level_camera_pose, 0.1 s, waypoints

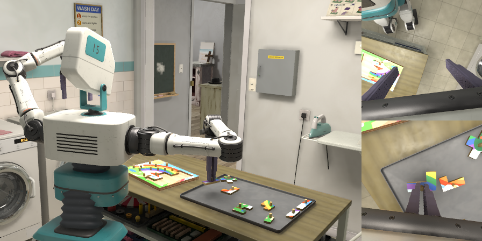R 150 610 1609, 0 100 0, 94 0 33, 10. L -494 291 1818, 0 100 0, -97 0 26, 128. Base. Camera 697, 0 21 98, 100 -2 0
R537653652500600500594500533010 L376573704500600500403500526128 B500500500

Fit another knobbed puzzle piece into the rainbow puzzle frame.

R534652656500600500597500524000
